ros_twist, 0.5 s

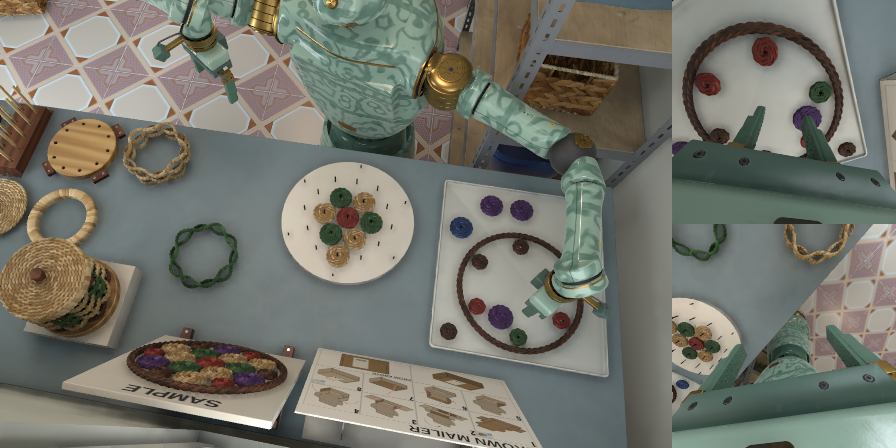R 397 -210 281, 1 0 -100, -33 -94 -1, 110. L 463 628 86, 0 -1 -100, 93 -35 0, 51. Base. Camera 903 377 1140, -35 -20 -92, -47 88 -1

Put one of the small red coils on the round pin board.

right_twist: {linear: {x: 0.000, y: 0.000, z: 0.000}, angular: {x: 0.00, y: 0.00, z: 0.00}}
right_gripper: {position: 0.110}
left_twist: {linear: {x: -0.032, y: 0.145, z: -0.071}, angular: {x: 0.00, y: -0.01, z: 0.29}}
left_gripper: {position: 0.051}
cmd_vel: {linear: {x: 0.000, y: 0.000}, angular: {z: 0.000}}
